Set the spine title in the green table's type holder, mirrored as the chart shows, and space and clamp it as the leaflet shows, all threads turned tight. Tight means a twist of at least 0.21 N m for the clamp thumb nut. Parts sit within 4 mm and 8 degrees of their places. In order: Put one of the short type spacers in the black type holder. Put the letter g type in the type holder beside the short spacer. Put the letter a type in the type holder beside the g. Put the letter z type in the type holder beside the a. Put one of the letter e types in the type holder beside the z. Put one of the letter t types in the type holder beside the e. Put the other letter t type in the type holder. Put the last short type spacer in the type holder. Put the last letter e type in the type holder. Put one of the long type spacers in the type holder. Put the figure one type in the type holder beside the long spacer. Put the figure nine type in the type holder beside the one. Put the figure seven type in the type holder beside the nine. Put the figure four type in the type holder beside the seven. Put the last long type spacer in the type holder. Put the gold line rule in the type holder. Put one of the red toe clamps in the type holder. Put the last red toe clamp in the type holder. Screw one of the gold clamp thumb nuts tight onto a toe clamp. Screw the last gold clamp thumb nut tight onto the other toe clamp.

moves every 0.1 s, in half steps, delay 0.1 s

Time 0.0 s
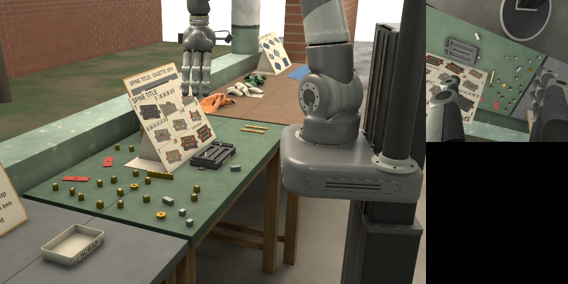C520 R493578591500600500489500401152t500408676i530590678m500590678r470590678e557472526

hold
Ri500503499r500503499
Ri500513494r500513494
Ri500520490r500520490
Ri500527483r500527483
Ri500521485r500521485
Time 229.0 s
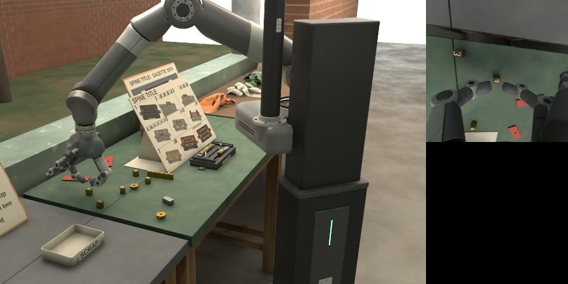C520 R404655568493600504407492536019t500477658i530624657m500520660r470620661e483520565

R502508505
hold
hold
R500500500500500500500
R500500500
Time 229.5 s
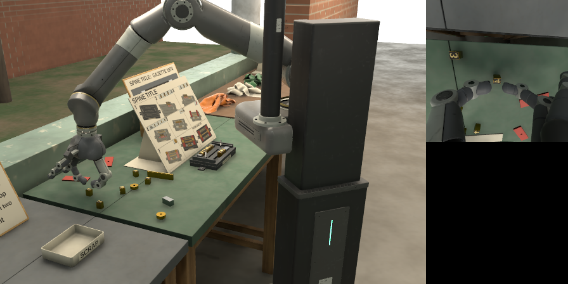C520 R404656569493600503409492540020t500477658i530624657m500520660r470620661e482521566

hold
hold
R498512499500502500500
R496524500500504500500t500501499
R496528500500504500500t500503499i500498502m500497499r500503497
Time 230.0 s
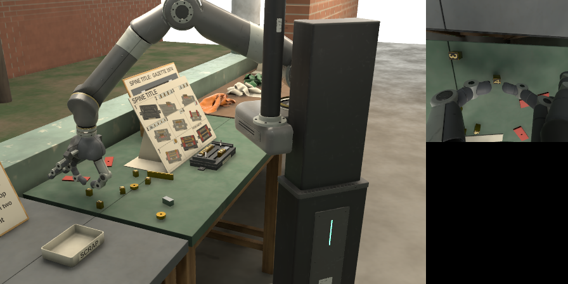C520 R404657569493600503409492541020t500477658i530624657m500520660r470620661e482522565

R497524501t500504500i500501500m500497501r500504496
R500516500t500504500m500496500
R500506500t500504501m500496501
Rt500500499i500499501m500498499
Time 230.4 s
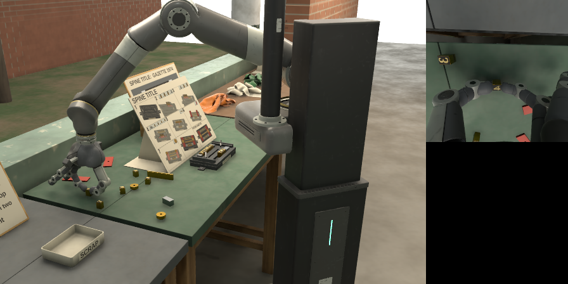C520 R403662569493600504410492543014t500480658i530625657m500518660r470619662e480526565

Rt500502498i500497503m500494496r500502498
Rt500504497i500493506m500490494r500498502
Rt500505497i500491508r500495504
R500498500t500506498i500492506r500494505
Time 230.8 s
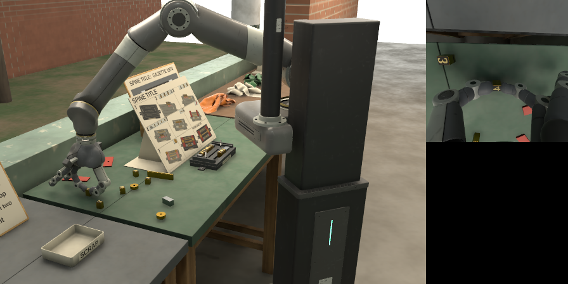C520 R403662569493600504410492543012t500481657i530621660m500516659r470617663e480526565

R500484500i500491506m500491496r500494505
R502464501500502500500i500495504r500495504
R513446501500508500500i500499501
R528440501500520500500
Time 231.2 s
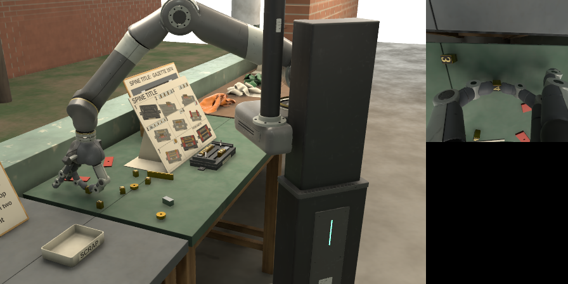C520 R403659569493600503410492543012t500481657i530606671m500516659r470610669e481523565

R563448501498544499500
R594458504499566497500r500500499
R610462504497576497500
R612464503497580497500e560438461
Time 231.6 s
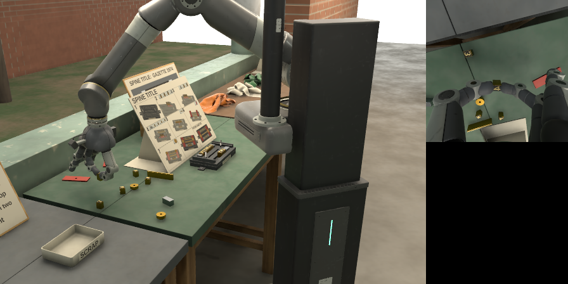C520 R416648570494600505428493570012t500481657i530608670m500516659r470606671e490509561

R612464507497582497500
R613466511497582497500
R611470526497584497500
R607476540497584497500
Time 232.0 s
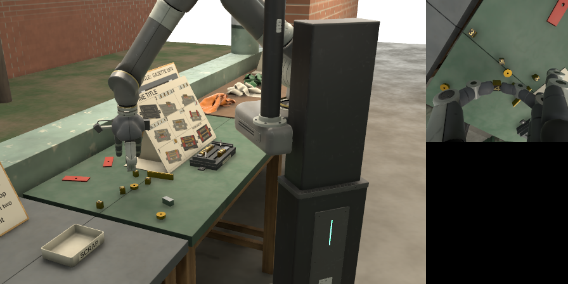C520 R441640571498600504483496598012t500481657i530608670m500516659r470602674e505495555

R599486558496582498500
R589496576496578498500
R582506588496576498500
R576512592498574499500
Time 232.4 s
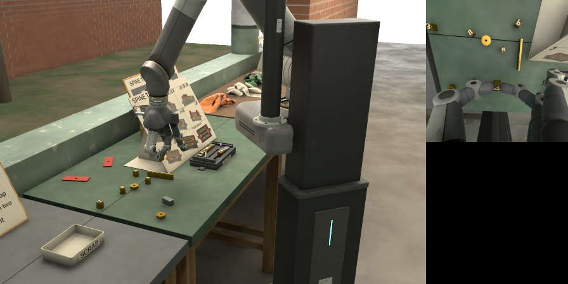C520 R463636583500600501545499589012t500481657i530608670m500516659r470602674e515486558

R574516591500572500500
R574518591500572500500
R576518592499572502500
R577520590499572502500e485506550
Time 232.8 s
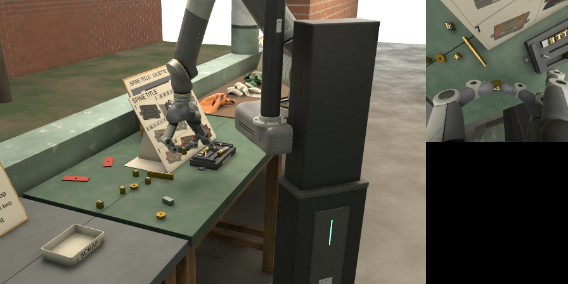C520 R480640603500600500586501551012t500481657i530608670m500516659r470602674e514485567

R575520589499572502500
R574520586502570501500
R568520579502564501500
R558518568502554501500
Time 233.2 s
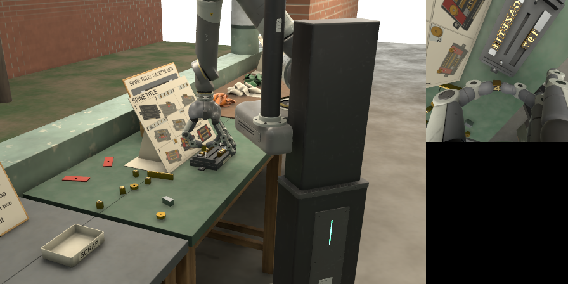C520 R497644623498600499600502497012t500481657i530608670m500516659r470602674e511487580

R544516549502540501500
R530514532502528501500
R518514519502516501500
R510514513500510500500
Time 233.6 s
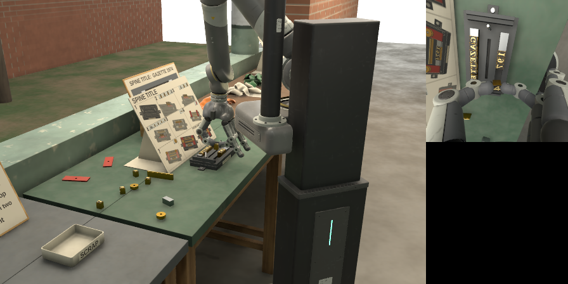C520 R507648635496600501593504464012t500481657i530608670m500516659r470602674e509490591

R506514507
R503512503
R502506501502500501500
R500502500
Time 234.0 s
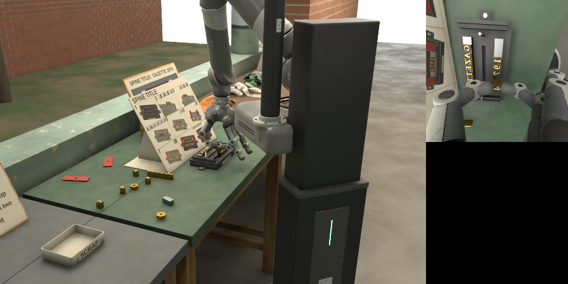C520 R508651637497600501592503460012t500481657i530608670m500516659r470602674e507492595

hold
hold
hold
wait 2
R500508500501500498500
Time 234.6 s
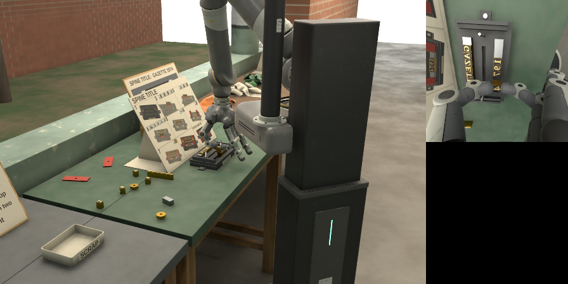C520 R508651637496600502592504460012t500481657i530608670m500516659r470602674e507492595

R498518499
R498520499503502499500
R500516500
R504512500500500500500
